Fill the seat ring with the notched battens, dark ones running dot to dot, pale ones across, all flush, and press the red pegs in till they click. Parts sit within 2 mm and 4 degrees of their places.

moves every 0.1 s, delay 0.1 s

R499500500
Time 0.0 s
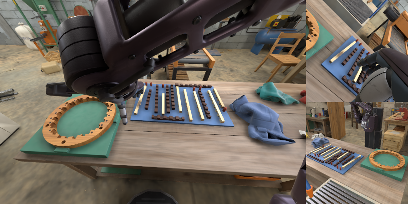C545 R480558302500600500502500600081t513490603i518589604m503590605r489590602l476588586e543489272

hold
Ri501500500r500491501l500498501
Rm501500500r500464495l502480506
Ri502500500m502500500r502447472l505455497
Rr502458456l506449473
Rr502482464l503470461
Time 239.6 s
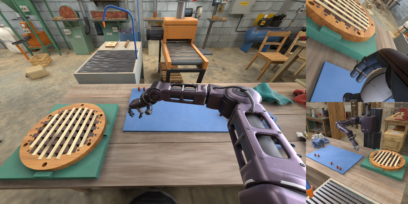C545 R476611336495600497406496533027t513520604i520559605m505559605r491534555l482533550e561559306

B499451462
B500462470
B500476481
hold
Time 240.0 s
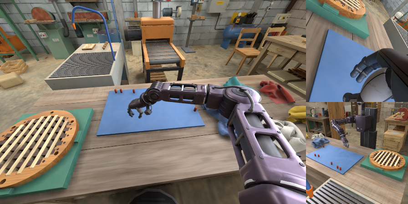C545 R475611336495600497406496533027t513520604i520559605m505559605r491534555l482533550e559559306

hold
hold
hold
hold
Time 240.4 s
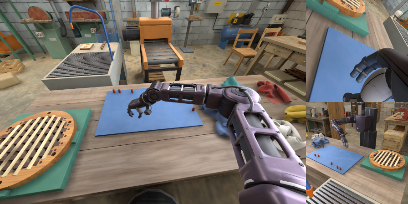C545 R476612336496600497406497533027t513520604i520559605m505559605r491534555l482533550e562559306

hold
hold
hold
R504495501
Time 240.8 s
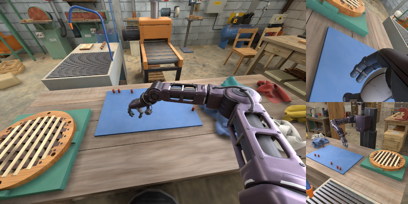C545 R476612336495600497406497533027t513520604i520559605m505559605r491534555l482533550e561559306

R512490503
R523491507
R534497510501499499500
R544502513
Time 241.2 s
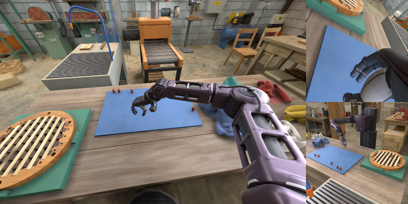C545 R485609339496600498406497533027t513520604i520559605m505559605r491534555l482533550e568559304

R550503516500499499500
R554503517500499499500
R555504517500498499500e527504484
R555503517501498499500e524502485
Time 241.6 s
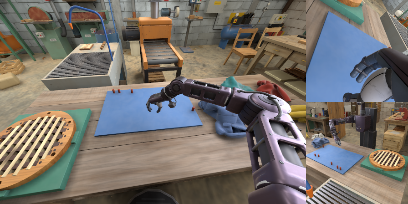C545 R505610345497600498405497531027t513520604i520559605m505559605r491534555l482533550e579561298

R554504517
R554504517501499498500
R555503517
R554503517501499498500
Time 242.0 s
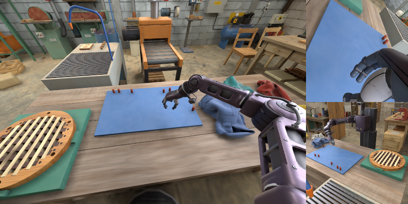C545 R527611352498600499404498529027t513520604i520559605m505559605r491534555l482533550e586563293

R554503517501498499500
R554503517e501501500
R553503517500499499500
R547504515500499498500
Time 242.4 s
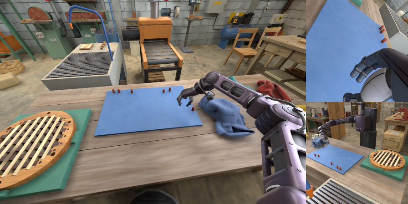C545 R548613359498600499404498528027t513520604i520559605m505559605r491534555l482533550e586564292

R538505512
R526507508501499499500
R516509504
R507508501
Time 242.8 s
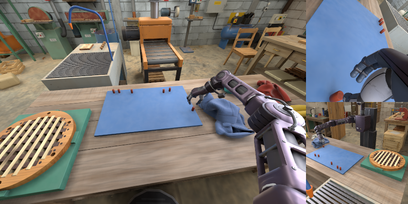C545 R560616363499600500404499526027t513520604i520559605m505559605r491534555l482533550e583566294

hold
R499500500500500499500
hold
hold
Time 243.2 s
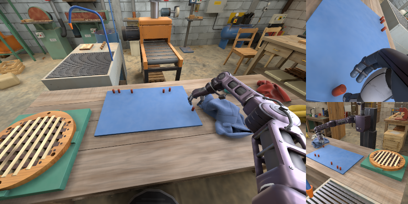C545 R561617363500600500404500526027t513520604i520559605m505559605r491534555l482533550e582566295

hold
R499504497
R499510495
R499514495
R499513497
